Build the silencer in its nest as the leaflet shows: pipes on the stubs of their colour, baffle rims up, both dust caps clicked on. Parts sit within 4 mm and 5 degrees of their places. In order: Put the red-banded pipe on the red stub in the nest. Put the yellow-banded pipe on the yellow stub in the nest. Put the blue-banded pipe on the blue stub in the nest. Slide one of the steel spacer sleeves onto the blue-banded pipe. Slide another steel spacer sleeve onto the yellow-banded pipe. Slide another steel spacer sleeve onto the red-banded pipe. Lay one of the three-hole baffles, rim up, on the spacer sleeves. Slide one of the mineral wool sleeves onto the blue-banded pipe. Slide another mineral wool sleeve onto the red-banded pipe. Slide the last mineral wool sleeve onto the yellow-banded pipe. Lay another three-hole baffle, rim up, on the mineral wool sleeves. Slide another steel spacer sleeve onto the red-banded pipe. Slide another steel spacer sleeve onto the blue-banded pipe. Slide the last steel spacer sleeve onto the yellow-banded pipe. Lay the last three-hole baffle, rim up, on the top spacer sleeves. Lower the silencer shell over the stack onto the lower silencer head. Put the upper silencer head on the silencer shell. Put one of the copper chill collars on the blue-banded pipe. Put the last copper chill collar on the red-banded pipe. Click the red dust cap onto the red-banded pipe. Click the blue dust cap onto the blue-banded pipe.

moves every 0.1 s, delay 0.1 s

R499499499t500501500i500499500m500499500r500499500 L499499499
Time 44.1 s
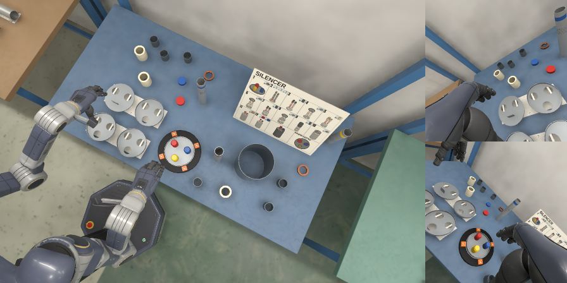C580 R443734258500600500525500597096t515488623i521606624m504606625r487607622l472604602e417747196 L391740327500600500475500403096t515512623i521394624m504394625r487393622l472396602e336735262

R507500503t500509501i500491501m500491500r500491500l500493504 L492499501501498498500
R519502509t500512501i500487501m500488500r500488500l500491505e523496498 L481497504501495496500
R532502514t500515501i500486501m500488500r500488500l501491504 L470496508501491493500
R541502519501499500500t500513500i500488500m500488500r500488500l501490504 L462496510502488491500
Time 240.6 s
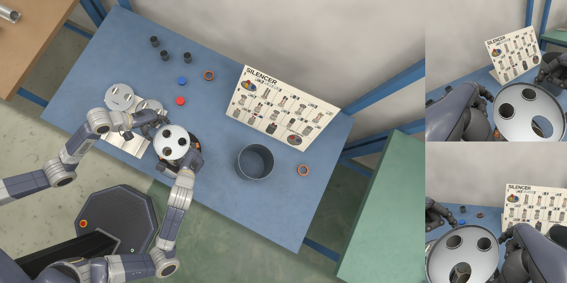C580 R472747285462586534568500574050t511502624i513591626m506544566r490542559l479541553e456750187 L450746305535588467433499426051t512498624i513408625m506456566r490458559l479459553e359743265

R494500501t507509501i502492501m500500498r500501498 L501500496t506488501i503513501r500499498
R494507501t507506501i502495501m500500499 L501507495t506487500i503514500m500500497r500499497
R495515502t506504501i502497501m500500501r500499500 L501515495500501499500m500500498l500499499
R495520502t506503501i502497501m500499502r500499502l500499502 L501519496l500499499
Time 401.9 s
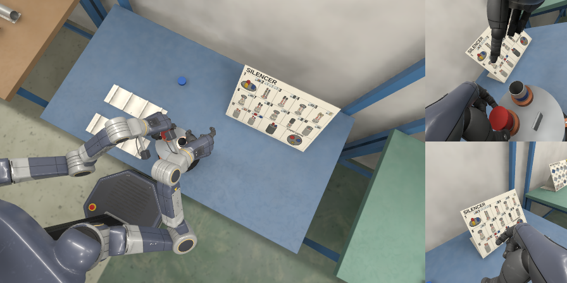C580 R489730302491576564599500514044t515507625i515587626m506544574r490540566l479539560e472745208 L456748304505600495416501446028t517484624i514427625m506455563r490457556l478458551e375747274

Lt499504500m500502507r500501503l501503504
Li501495500m500501507r500501506l501502506
Lt499500500m500500506r500501505
Lt499499500r500500504l500500503
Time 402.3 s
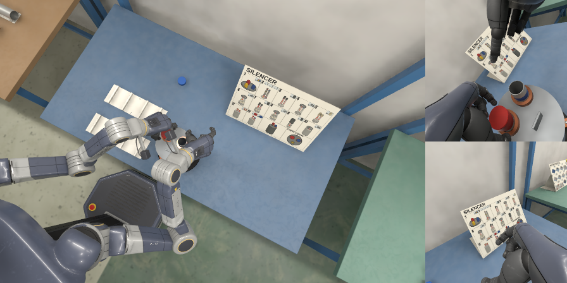C580 R489730302491576564599500514044t515507625i515587626m506544574r490540566l479539560e472745208 L456748304505600495416501446037t516490625i515418625m506457570r490459560l479461555e375747274

Lm500500502r500500502l500500502
Lm500500501r500500502
Lm500500501
Ll500500501
L495497503t500504500i500496500
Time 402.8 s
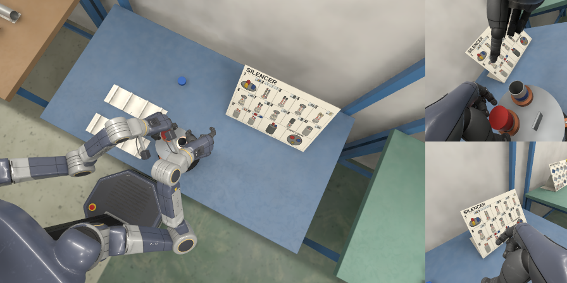C580 R489730302491576564599500514044t515507625i515587626m506544574r490540566l479539560e472745208 L456748304505600495416501446036t515489625i515418625m506457574r490459565l479461559e375747274

L488491512
L482483520
L480473523
L481474524e506487512
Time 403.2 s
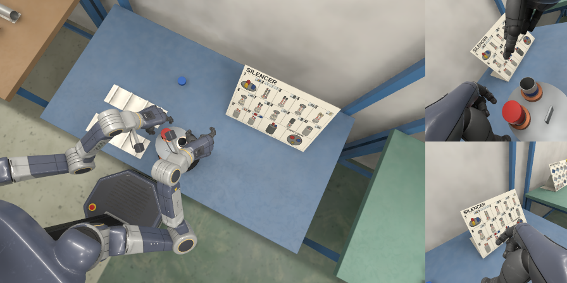C580 R489730302491576564599500514044t515507625i515587626m506544574r490540566l479539560e472745208 L450743310505600495416501446042t515492625i515414625m506457574r490459565l478461560e375747276

L485491525
L489511525
L493531524
L495543523
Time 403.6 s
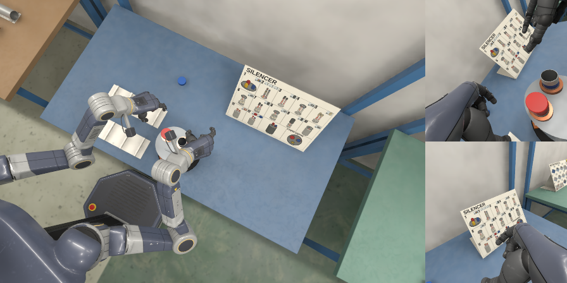C580 R489730302491576564599500514044t515507625i515587626m506544574r490540566l479539560e472745208 L445742321505600495416501446042t515492625i515414625m506457574r490459565l478461560e375745281

L495544522499500500500
L495539519
L496530514
L497519509
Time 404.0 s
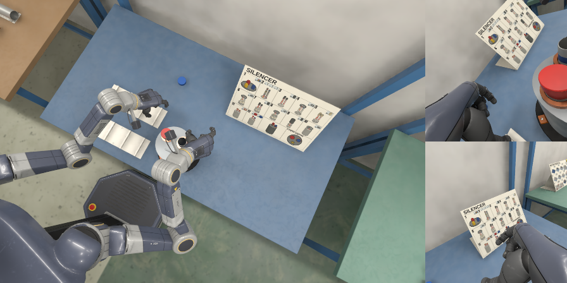C580 R489730302491576564599500514044t515507625i515587626m506544574r490540566l479539560e472745208 L444761331504600493415500447042t515492625i515414625m506457574r490459565l478461560e368752283

L498508503
hold
L499499499
hold
B502500500
